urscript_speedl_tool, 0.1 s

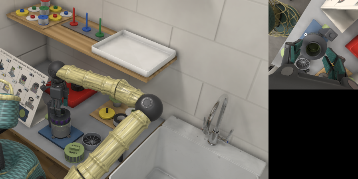R -273 1084 1295, 1 100 0, 22 0 98, 76. Base. Camera 1261, 6 58 81, 100 -10 0

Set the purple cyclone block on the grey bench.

speedl(in_tool([-0.008, 0.004, 0.061, 0.00, 0.00, 0.00]), a=5)
rq_move(83)
set_base([0.000, 0.000, 0.00])
